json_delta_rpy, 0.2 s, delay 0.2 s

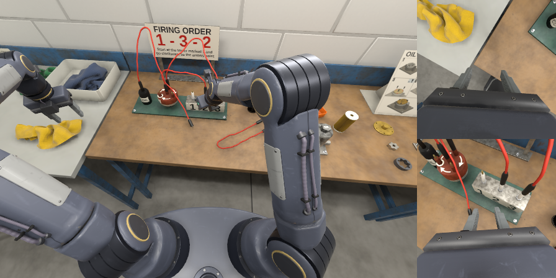R 605 20 134, 53 28 -80, 46 -89 0, 36. L 469 515 209, 14 6 -99, 39 -92 0, 66. Base. Head 0 56. Camera 44 2 699, 55 0 -83, 0 -100 0

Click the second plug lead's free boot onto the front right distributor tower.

{"right": {"position": {"x": -6.4, "y": 20.2, "z": -25.2}, "rotation": {"roll": -3.8, "pitch": 6.7, "yaw": 1.7}}}
